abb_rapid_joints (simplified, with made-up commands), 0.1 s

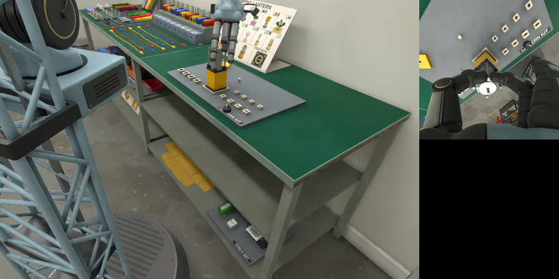R joints -13 40 -47 111 35 50 117, 604 -237 973, -8 0 -100, -98 -17 8, 1, tips 0 -15 157, 30 95 176, 0 10 159, -30 95 176. Torso joints 536. Camera -335 -523 1288, 75 27 -60, 36 -93 2
MoveAbsJ [-13.0,40.3,-47.3,110.6,35.4,50.2,117.2], v10, fine, tool0;
g_MoveTo 1.5;
Set_thumb [0.0,-14.7,157.0];
Set_index [30.3,95.0,176.4];
Set_middle [0.0,10.1,159.4];
Set_ring [-30.3,94.8,176.0];
Set_torso [536.3];

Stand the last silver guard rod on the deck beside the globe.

MoveAbsJ [-12.9,40.5,-47.1,110.6,35.5,50.0,117.1], v10, fine, tool0;
g_MoveTo 0.0;
Set_thumb [0.0,-9.1,154.3];
Set_index [30.3,94.7,176.5];
Set_middle [0.0,0.6,154.6];
Set_ring [-30.3,95.6,176.0];
